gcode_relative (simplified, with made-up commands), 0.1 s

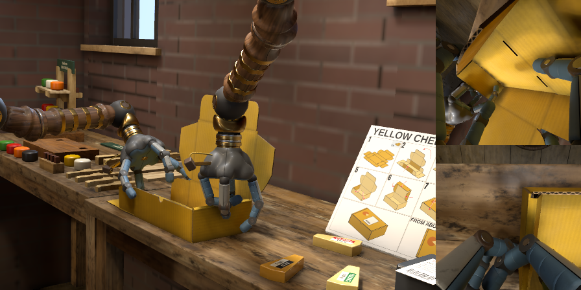R 605 -156 43, -5 -6 -100, 71 70 -8, 48, tips 0 18 155, -27 0 112, -4 85 177, -44 0 179. L 613 128 66, 2 -78 -63, -1 63 -78, 92, tips 0 65 177, 95 -1 179, 0 -47 179, -104 -3 178. Base. Camera -274 -1224 452, 61 77 -16, 79 -62 4

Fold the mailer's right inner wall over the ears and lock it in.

T1 G91 G1 X-0.3 Y-0.9 Z0.7 A-1.2 B-0.1 C0.1 S32.9
T1 M100 (index) -1.1 1.1 -4.5
T1 M100 (middle) 0.7 -0.9 -0.4
T2 G91 G1 X0.0 Y0.0 Z0.0 A0.0 B0.0 C0.0 S120.7
